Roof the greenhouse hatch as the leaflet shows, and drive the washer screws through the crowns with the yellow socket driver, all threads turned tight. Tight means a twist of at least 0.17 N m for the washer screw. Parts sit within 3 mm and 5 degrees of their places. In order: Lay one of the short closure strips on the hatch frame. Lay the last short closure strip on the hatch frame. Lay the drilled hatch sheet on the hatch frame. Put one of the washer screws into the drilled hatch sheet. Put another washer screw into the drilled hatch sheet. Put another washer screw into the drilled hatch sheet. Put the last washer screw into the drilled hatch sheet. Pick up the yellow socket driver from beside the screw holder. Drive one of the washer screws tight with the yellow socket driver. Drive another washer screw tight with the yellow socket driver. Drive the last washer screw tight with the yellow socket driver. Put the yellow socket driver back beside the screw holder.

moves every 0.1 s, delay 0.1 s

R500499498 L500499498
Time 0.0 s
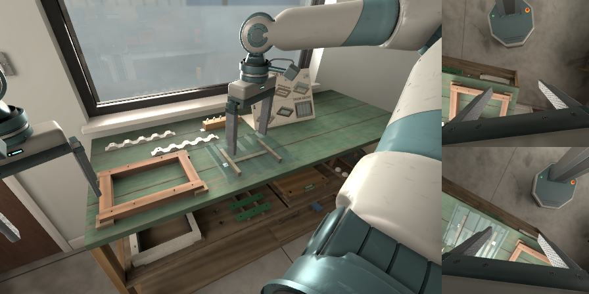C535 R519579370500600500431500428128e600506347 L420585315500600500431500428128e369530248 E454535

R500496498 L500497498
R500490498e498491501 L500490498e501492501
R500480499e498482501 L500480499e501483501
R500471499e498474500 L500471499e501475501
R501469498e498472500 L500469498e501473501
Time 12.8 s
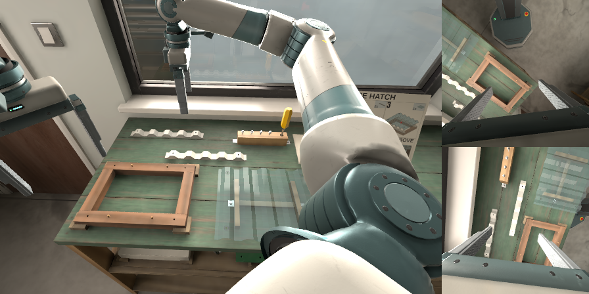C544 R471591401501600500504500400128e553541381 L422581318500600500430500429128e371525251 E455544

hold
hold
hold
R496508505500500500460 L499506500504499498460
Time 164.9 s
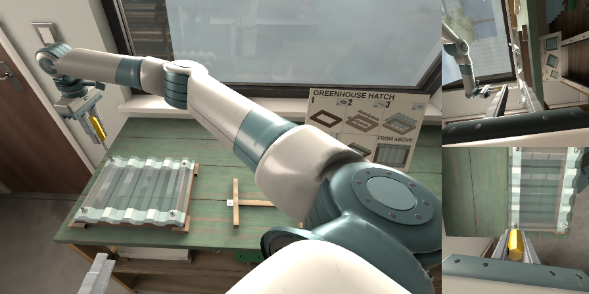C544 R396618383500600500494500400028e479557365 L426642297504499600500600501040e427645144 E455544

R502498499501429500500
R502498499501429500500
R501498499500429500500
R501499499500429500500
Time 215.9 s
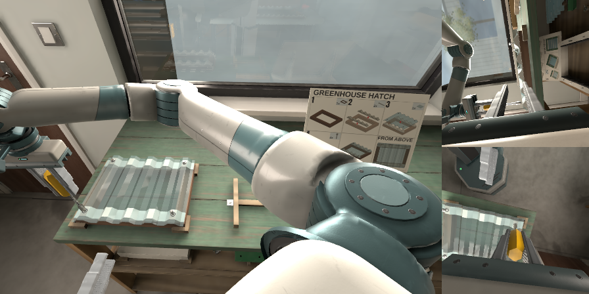C544 R394620331500600500400500506028e473567360 L426642297504499600500600501040e427645145 E455544

R501491500500472500500
R501493500500448500500e499488501
R501498499500435500500
R501498500500430500500
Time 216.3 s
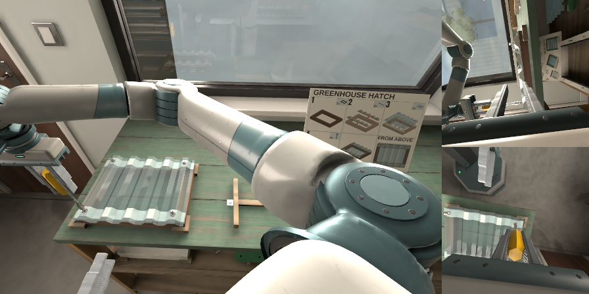C544 R394618331500600500400500492028e473566360 L426642297504499600500600501040e427645144 E455544

R501499499500429500500
R501499500500429501500
R501499499500430501500e500493501
R501498499500430501500
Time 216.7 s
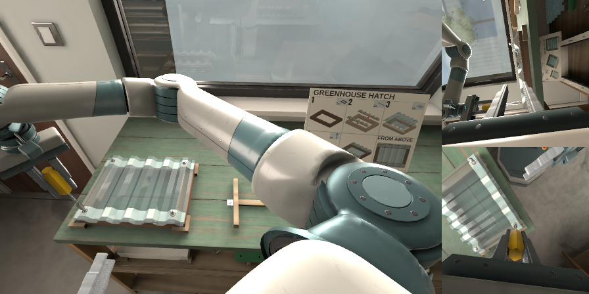C544 R394618331500600500439500421028e473563360 L426642297504499600500600501040e427645144 E455544

R502498499501429500500
R502498500501429500500
R502499500501429500500
R501499500500429500500
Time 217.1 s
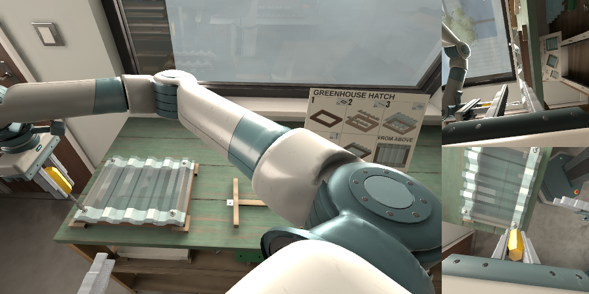C544 R394618331500600500518500402028e473561360 L426642297504499600500600501040e427645144 E455544

R501499500500429500500e501493501
R501499500500429501500
R502498499500429501500
R502498499500429501500
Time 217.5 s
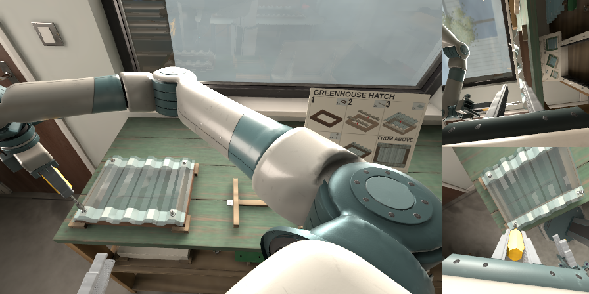C544 R394618331500600500585500447028e473559361 L426642297504499600500600501040e427645144 E455544

R502498500500429500500
R502499500500430500500
R501499500500430500500e500494500
R501499500500433501500
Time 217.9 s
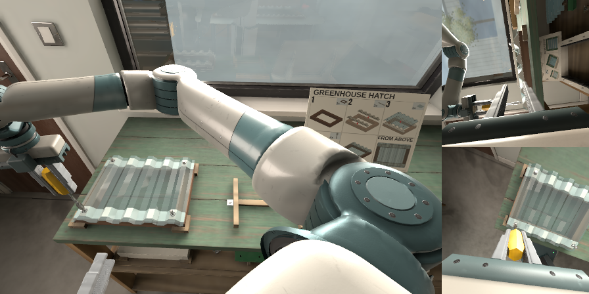C544 R394618331500600500596500528028e473559361 L426642297504499600500600501040e427645144 E455544

R501503500500452501500
R502507500
R502506500500492500500
R502503500500498500500
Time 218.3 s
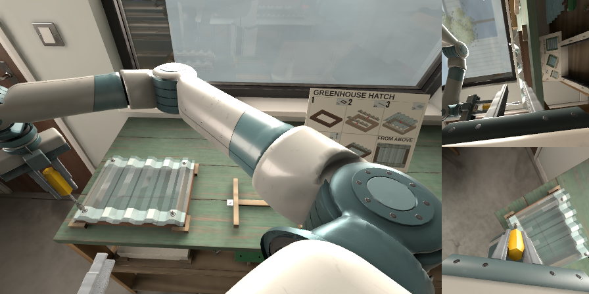C544 R394620331500600500563500578028e474558361 L426642297504499600500600501040e427645145 E455544

hold
hold
R501499499500523500500
R501499499500547499500
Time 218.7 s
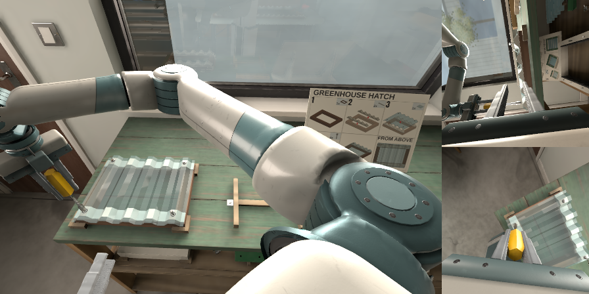C544 R394621331500600500561500579028e474558361 L426642297504499600500600501040e427645145 E455544

R501500499499565499500
R501500500499569500500e499504499
R501500500499570500500
R501500499500571500500
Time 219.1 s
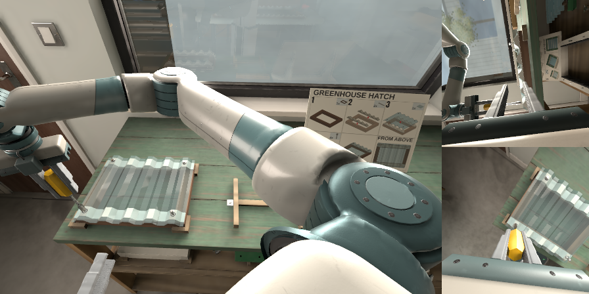C544 R394621331500600500596500528028e474560361 L426642297504499600500600501040e427645144 E455544

R501500499500571500500
R501500499500571500500e499503499
R501500500499571500500
R501499500499571500500
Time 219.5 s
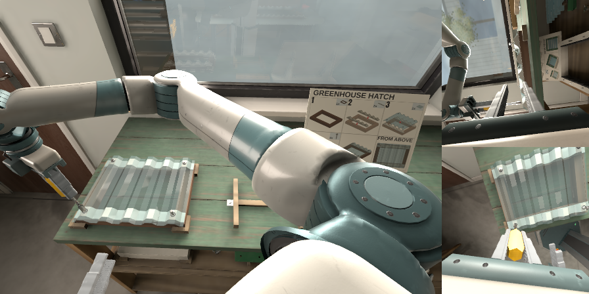C544 R394621331500600500585500448028e473561361 L426642297504499600500600501040e427645145 E455544

R501500500499571500500
R501500500499571500500
R501500500499571500500
R501500500499571500500e498506498
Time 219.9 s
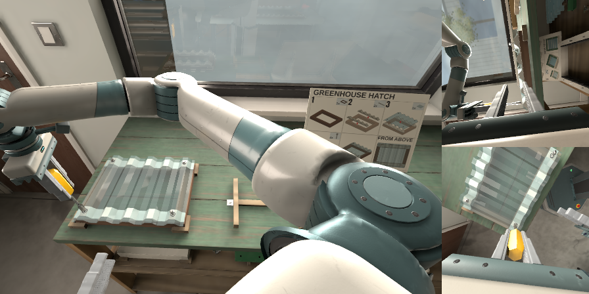C544 R394621331500600500518500402028e473563360 L426642297504499600500600501040e427645145 E455544

R501500500500571500500
R501500500500571500500
R502500500500571500500
R502500500499571500500e500507499
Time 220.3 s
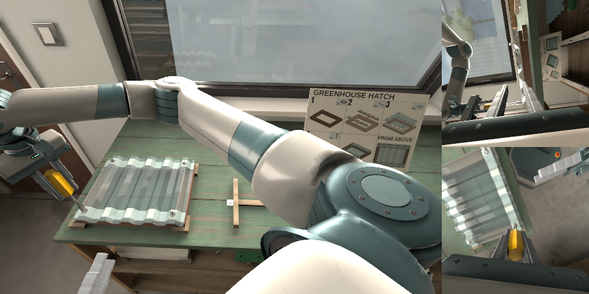C544 R394621331500600500439500421028e473565360 L426642297504499600500600501040e427645145 E455544

R502500500499571500500
R502499500500565500500
R502495500500539500500
R501492500500507500500
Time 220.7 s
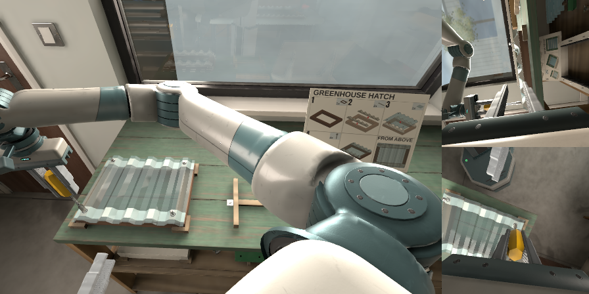C544 R394621331500600500400500491028e473568359 L426642297504499600500600501040e427645144 E455544

R501491500500472500500
R501493500500448500500
R501497499501434500500e500491501
R501498499500430500500
